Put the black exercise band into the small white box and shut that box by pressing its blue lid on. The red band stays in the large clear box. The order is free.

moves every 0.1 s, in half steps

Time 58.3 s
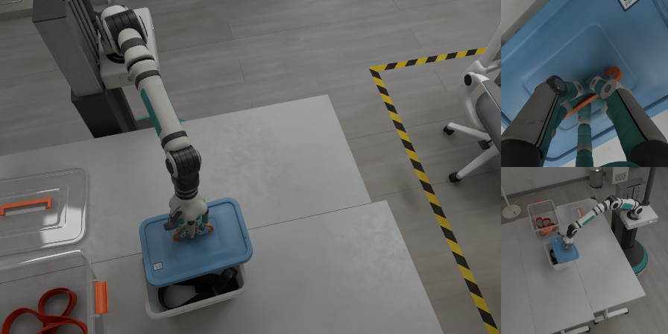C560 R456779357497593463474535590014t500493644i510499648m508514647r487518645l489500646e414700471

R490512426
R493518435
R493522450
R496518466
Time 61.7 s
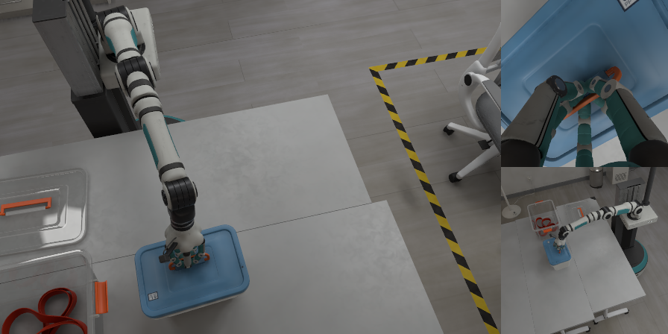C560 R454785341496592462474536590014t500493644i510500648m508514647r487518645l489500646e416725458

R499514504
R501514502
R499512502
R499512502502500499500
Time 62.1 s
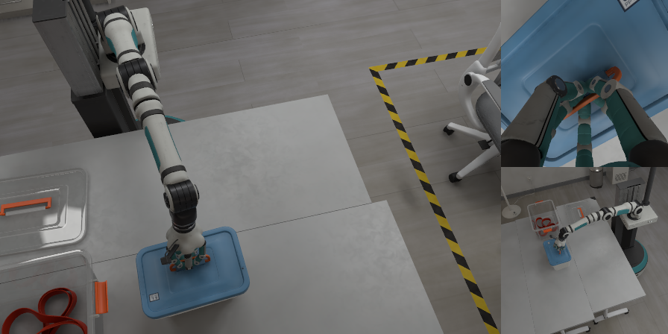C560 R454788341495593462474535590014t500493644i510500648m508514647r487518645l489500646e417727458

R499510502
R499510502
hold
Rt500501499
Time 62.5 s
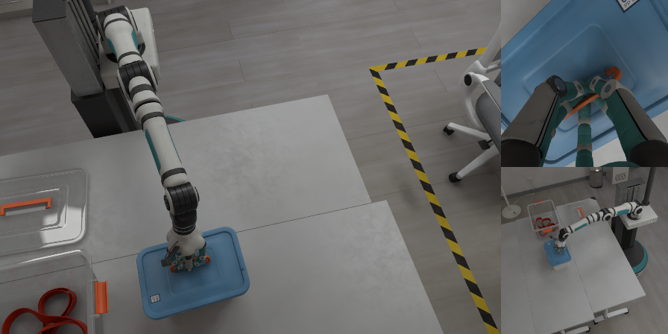C560 R454790341495593463474534590014t500493644i510499648m508514646r487518645l489500646e417729457

hold
R501500502
hold
hold
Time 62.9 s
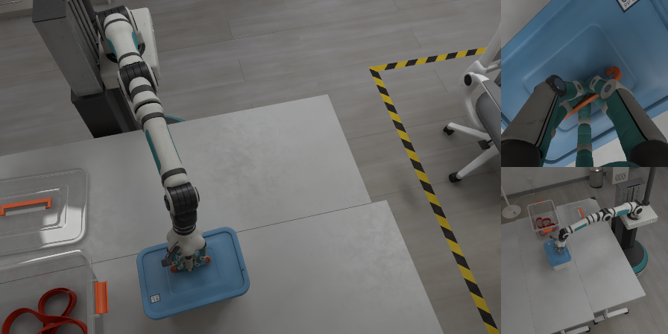C560 R454791340495593463474534590014t500493644i510499648m508514646r487518645l489500646e417730457

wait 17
R499508502
R499516502
R499526502l502501499
R499536502l502502499
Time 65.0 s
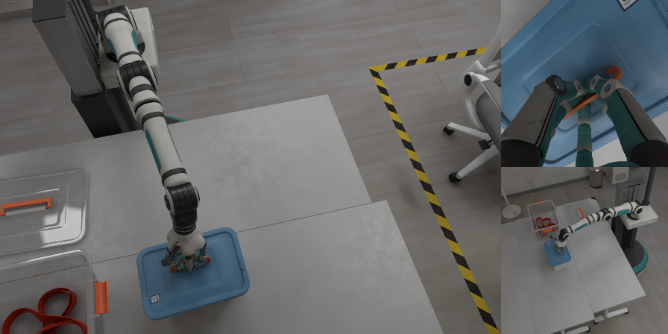C560 R454791341496593463474535590014t500493644i511499648m508513646r487518645l490499646e417730457

R499544502
R500550500502500501500
R500556500
R500562500l501503500
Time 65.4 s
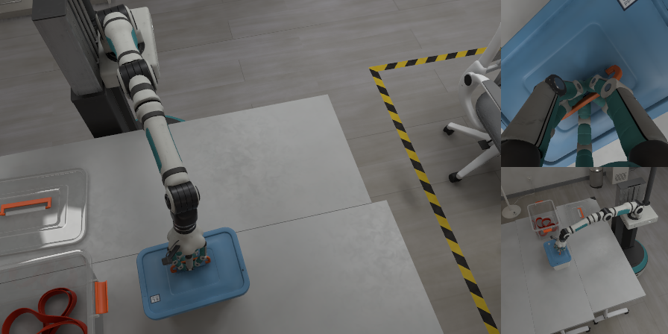C560 R454791341495592461474536590014t500492644i511498648m509512645r487518645l490498645e417730457

Rl500504500
hold
R498562499t500501498
R499560498
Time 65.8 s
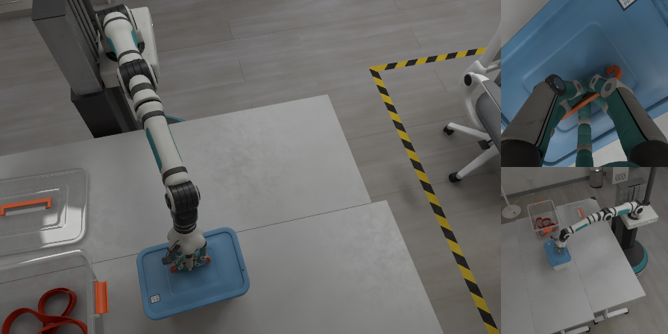C560 R454792341495592461474537589014t500492644i511498648m509512645r487518645l490498645e417730457

R499550498l499505500
R499536498
R499522498i496506498
R500508500
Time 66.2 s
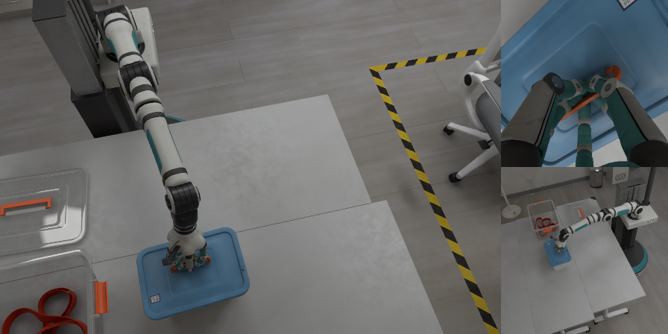C560 R454791341495593462474535590014t500492643i510498648m509513645r487518645l489498645e417731457

R500500500
R500492500l500504500
R499488502
R499486502
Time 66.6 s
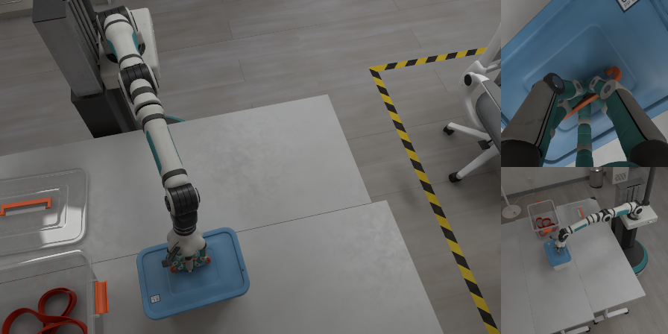C560 R454791340495593464474534590015t500492643i510499648m508514646r487518645l488500646e417731457

R499486504i496504497
Rl503501499
Rt500501500l504500498
Rl505500498
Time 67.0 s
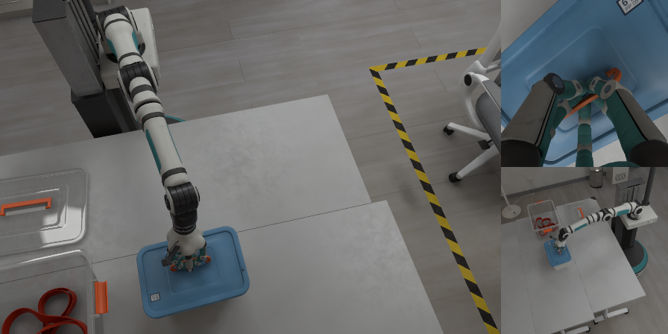C560 R454790341495593464474534590015t500492643i510500648m507515647r487518645l488500646e417730457

R499494502l505500498
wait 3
Ri496503497
hold
hold
Ri496503498
Rl505500498
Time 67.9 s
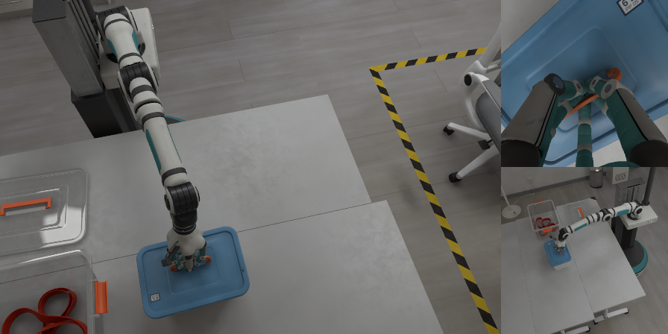C560 R454790340495593463474534590015t500492643i510500648m507515647r487518645l489500646e417730457

hold
hold
hold
Ri495503497
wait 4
R497500505i496502497l503500498
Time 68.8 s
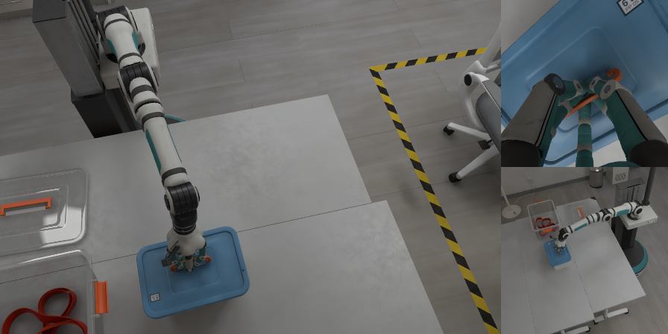C560 R454790340495593463474534590016t500492643i510500648m507515647r487519645l490500646e417730457

R497504505t500491502i506499500m503499499r498502501l495497500
R499502502t500477502i519495500m509507499r495506501l483493501
R499496502t500473501i526493500m512512500r493508502l477492501
R498484507t500478500i524492499m512512500r494507501l480493501
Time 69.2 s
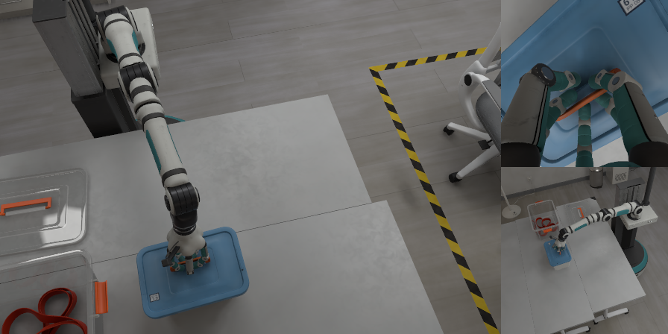C560 R454790340495593463474534590030t500479645i518497648m512518646r485522646l482496646e417731457

R499468511t500489500i513494499m507508500
R501446516t500497501i504497500m503503500l495498500
R501430518l499499500
R502416520t500501501i499499500
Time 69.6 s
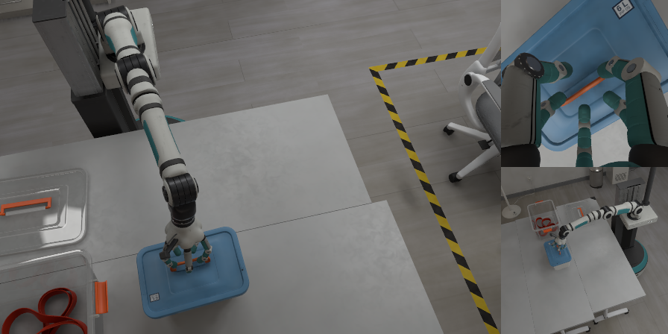C560 R454782342495593463474534590054t500463645i535491647m520528646r480527647l466491647e416723459

R501412523t500501501i498499500l501499500
R501412523
R500420521t500501500
R501440516t500501500
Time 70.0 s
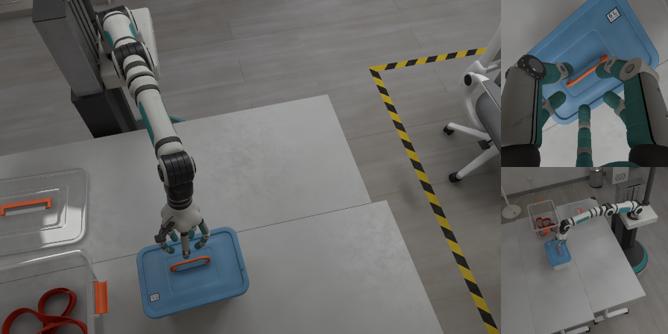C560 R455762347495593463474534590053t500464646i533490647m520528647r480528647l467490647e416715462

R500460513
R498480507t500501500i499500499
R499490502
hold
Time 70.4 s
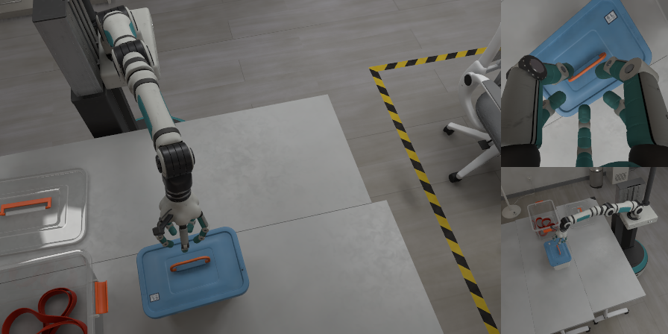C560 R455757348495593463474534590052t500465646i533490647m520528647r480528647l467490647e416715462

hold
hold
hold
hold
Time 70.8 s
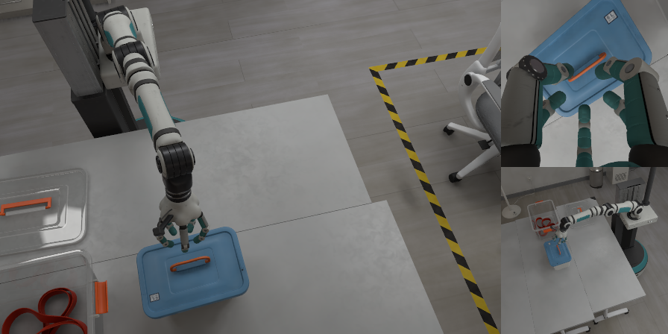C560 R455757348495593463474534590052t500466646i532490646m520528647r480528647l467490647e416715462

hold
hold
hold
hold
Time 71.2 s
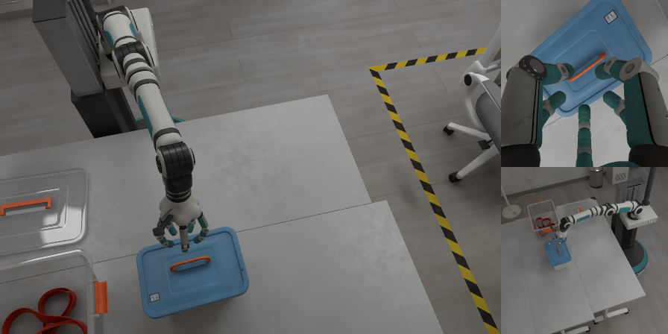C560 R455757348495593463474534590052t500466646i532490646m520528647r480528647l467490647e416715462

done
